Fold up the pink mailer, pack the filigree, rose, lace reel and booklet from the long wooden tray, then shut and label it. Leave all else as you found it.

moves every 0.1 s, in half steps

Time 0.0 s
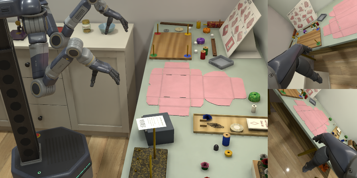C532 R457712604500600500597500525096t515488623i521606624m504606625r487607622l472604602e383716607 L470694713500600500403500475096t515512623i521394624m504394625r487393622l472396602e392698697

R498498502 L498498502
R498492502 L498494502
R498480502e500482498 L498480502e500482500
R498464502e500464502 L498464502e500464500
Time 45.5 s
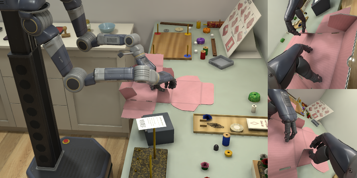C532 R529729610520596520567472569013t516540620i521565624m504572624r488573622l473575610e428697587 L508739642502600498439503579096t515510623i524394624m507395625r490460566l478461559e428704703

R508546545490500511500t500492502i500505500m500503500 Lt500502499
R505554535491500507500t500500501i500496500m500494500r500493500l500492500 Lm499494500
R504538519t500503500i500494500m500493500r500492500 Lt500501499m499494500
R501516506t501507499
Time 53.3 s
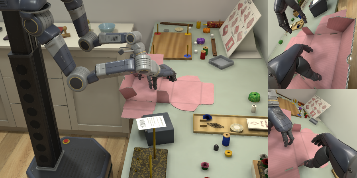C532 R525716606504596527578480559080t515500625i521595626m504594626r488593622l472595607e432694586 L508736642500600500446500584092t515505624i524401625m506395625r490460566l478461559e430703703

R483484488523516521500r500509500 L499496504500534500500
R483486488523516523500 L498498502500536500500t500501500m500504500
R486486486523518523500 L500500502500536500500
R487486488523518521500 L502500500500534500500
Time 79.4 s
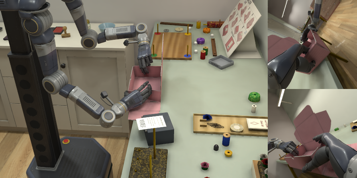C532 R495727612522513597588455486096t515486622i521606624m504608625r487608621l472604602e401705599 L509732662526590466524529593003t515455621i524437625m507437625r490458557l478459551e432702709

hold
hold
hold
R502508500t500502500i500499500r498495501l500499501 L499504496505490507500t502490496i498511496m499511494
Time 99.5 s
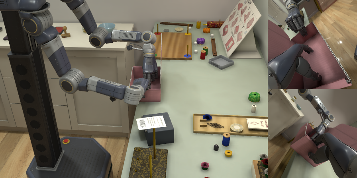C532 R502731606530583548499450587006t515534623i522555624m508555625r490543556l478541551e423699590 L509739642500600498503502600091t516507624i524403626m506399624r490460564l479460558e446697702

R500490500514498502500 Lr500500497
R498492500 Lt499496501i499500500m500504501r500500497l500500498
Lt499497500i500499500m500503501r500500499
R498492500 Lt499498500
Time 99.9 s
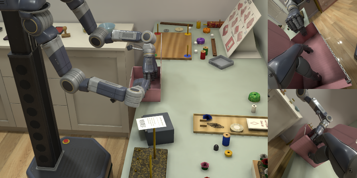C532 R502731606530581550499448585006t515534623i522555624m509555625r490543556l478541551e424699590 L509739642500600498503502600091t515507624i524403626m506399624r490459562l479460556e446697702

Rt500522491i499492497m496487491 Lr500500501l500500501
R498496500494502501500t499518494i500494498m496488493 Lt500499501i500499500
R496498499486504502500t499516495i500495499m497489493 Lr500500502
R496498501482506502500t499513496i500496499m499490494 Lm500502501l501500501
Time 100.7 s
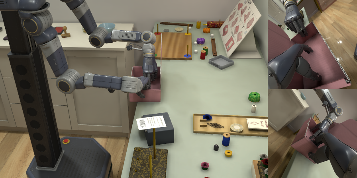C532 R502732606529592525509472595006t513535623i523556624m505556624r490543556l478541551e419701593 L509739642500600499503501600091t515506624i524403626m505398624r491460562l479460556e446697702

R500530500493498523500t500507498 Lt500494501i500501500m501506501r500500497l501499498
R500538498499494522500t501506498 Lt500496501m501505501r499499498l500499498
R498546500500496516500t503508498i499496499m500494499 Lt501498501i500500501m501504502
R498546500 L496520503r500499501l500500501
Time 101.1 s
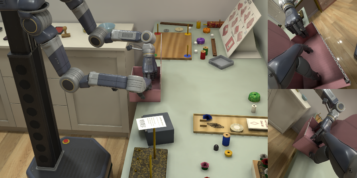C532 R502734605519595525509473596005t513537622i524556624m506557624r490543556l478542551e424699591 L509739642501600499503501600090t514505625i523403626m505399624r490459560l478459554e446697702

R496552499 Lt501499500i500499500m501503501r500500502
Lt501496501i500501500m501504501
R496550501 Lt501492501i500503500m501507501
Lt501489502i500504501m501508501r500499498l500500498
Lt501491501m501507501
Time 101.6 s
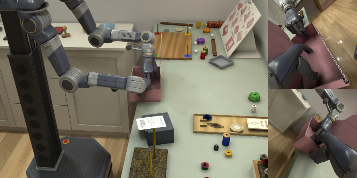C532 R502734605521595525509473596004t513538622i524557625m506557625r490544556l478542551e424699591 L509739642501600499503501600089t514505625i523403626m505399624r490459561l478460555e446697702

R496546501t502504499i499497499m500495498 Lt501493501i500502500m501506501r500500497
R497530504494500513500t501501500i500499500m500498500 Lt502494501m501504501r500499497l500499498
R497508508490498517500t500499500i500501500m500501500r499500500 Lt502496501i501501500
R499488508484498516500t500498500i500502500m500502500r500500501 Lt501497501i501500500m500502501r500499500l501500500
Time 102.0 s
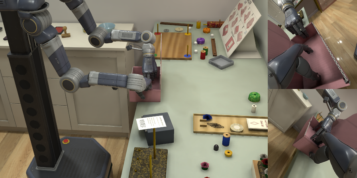C532 R502734605517596521510477597006t512536622i524557625m506558625r490543556l478541551e424699591 L509739642500600499503501600088t514505625i523403626m506401624r490458557l478459552e446697702

R499470508478498515500t501497500i500504500m500504500r500500501 Lt501497501r500501502l501501502
R499474506485500510500t500497500i500505500m500505500 Lt500498500m499500501r500501503
R497490504t501489501i500511500m500511500r500500502l500499501 Li500498500r500501503l500501503
Rt502486502m500510500r500497504l501498505 Lt500499500r500501503
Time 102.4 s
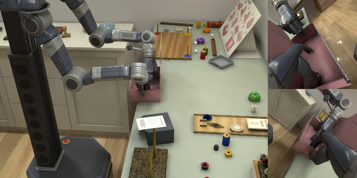C532 R502729606510599511511488599018t513531622i524563625m506564625r490543557l478541552e427698591 L509739642500600499504501600089t515506624i524403626m507401624r490459560l479460555e446697702

Rt502491501i500508500r500499504l500499504 Lr500501503l500500502
Rt501497501r500497504l501499503 Ll500500502
R500500500r500498504l500500502 Lr500500502
Rt501501501
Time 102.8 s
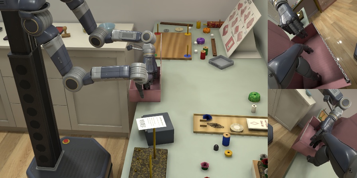C532 R502729606510599511511488599034t514522624i524571625m506571625r490540562l478540556e427698591 L509739642500600499504501600089t515506624i524403626m507401624r490459563l478460557e446697702

R502502500r500500502l500500502 Lt500499500l501500501
R502502500i500500501r500500502 Lm499500501r500500501
Rl501500502
Rr500501501 Lt500500501
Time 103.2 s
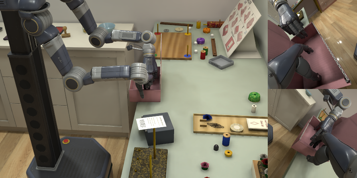C532 R502730606510599511511488599034t515523625i524571626m506571625r490539565l478540558e427698591 L509739642500600499504501600089t515506624i524403626m507401624r490459565l479460558e446697702

Rr500501501
R498478498494502503500t500498500i500501500m500502500l500499501
R495436491481506510500
R496422483480514517500 Lt500498500
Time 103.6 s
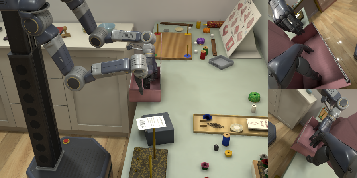C532 R501721604505600502514497599036t515521625i524572626m506573625r490540566l478539560e429697591 L509739642500600499504501600089t515506625i524403626m507402624r490459565l479460558e446697702

R497446477493524521500 Lt500496500i500500499m500501501r500500499l500500499
R498470471505528523500 Lr500500498l500500498
R497480465509530523500 Lt500497501
R497482463509530521500 Lt500497501
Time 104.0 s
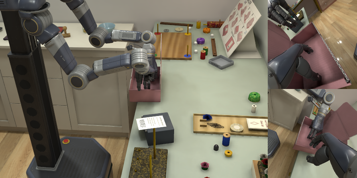C532 R500714598489599506535498593037t515521625i524572626m506573625r490540566l478539560e433694588 L509739642500600499504501600089t515506624i524403625m507402624r490459563l479460556e446697702

R495486461509528521500 Li500499501m499500502
R497486459509528521500 Li500499500l500500501
R503488462509530523500 Lt500498500r500500501
R509490463509530521500
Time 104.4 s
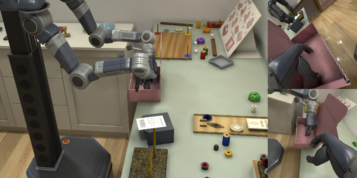C532 R499711589475595517556500583037t515521625i524572626m506573625r490540566l478539560e436691585 L509739642500600499504501600089t515506624i524402625m507401624r490459563l479460557e446697702

R513490463512528518500 Li500499500l500500501
R517490466514528516500 Lr500500501
R520492468516530516500
R524494471518530517500
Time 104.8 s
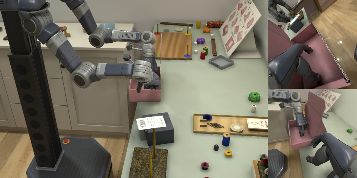C532 R503709583468588535573499569037t515521625i524572626m506573625r490540566l478539560e440687582 L509739642500600498504502600090t515507624i524401626m507402624r491459564l479460558e446697702

R528494471518528515500 Ll500500501
R532496474516528514500
R533498476516530514500 Lt500498501
R533498480516530514500t500497500i500503500m500503500 Lr500500501
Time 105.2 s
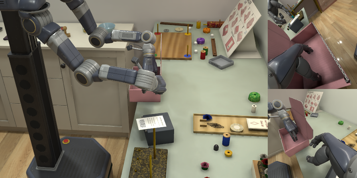C532 R510707577468579553586500551037t515521625i524572626m506573625r490540566l478539560e444683578 L509739642500600498504502600090t515507624i524401626m507402624r491459564l478460559e446697702

R537498483518530513500
R542498487519530511500
R547498494519530507500
R552500501520530505500
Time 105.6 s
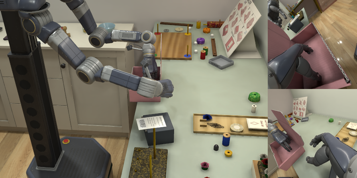C532 R520707576477567571595500530042t515518625i524575626m506576625r490540566l478539560e447679576 L509739642500600498504502600090t515506625i524401626m507402624r491459565l478460559e446697702

R554502507522530505500
R548504515522530505500
R541504522520530505500
R532508547520528503500
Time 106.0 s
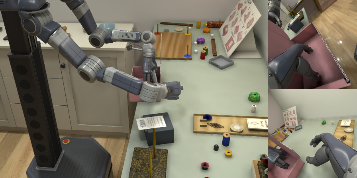C532 R531707580492554584600501508043t515518625i524575626m506576625r490540566l478539560e448678578 L509739642500600498504502600090t515506625i524401626m507402624r491459565l478460559e446697702

R517512581518524498500
R487512579512520498500 Lt500498500
R448506541506514497500
R427506514503514496500
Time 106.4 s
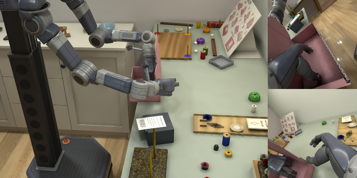C532 R526709592505547588600499494041t515520625i524575626m506576625r490540566l478539560e438691592 L509739642500600498504502600090t515506624i524401626m507402624r491459565l478460559e446697702

R429512515500518498500
R444510525500520500500
R461504535500520500500t500494500
R479492540500520500500t500492500
